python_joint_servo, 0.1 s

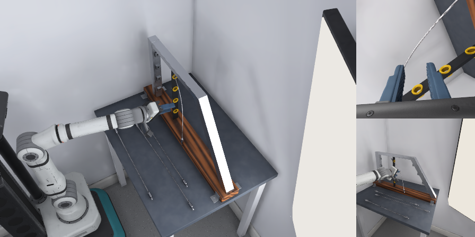R joints 12 -8 97 42 26 71, 611 -52 240, 94 10 -32, -33 39 -86, 30. Torso joints 56. Base. Camera 193 -910 1322, 30 56 -77, 88 -48 -1
arm.servo_j([0.213, -0.146, 1.701, 0.729, 0.461, 1.231])
arm.gripper.move(0.030)
torso.move(0.056)
base.move(0.000, 0.000, 0.000)

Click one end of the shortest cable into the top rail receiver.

arm.servo_j([0.326, -0.148, 1.814, 1.102, 0.524, 0.987])
